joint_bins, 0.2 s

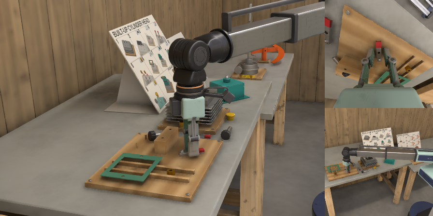R joints -62 88 244 240 0 -88 30, 496 832 17, 0 0 -100, -53 85 0, 26. Torso joints 604. Base. Camera 205 1755 446, 35 -88 -32, -94 -35 -4

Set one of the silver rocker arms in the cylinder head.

128 128 128 128 128 128 128 0 128 128 128 128
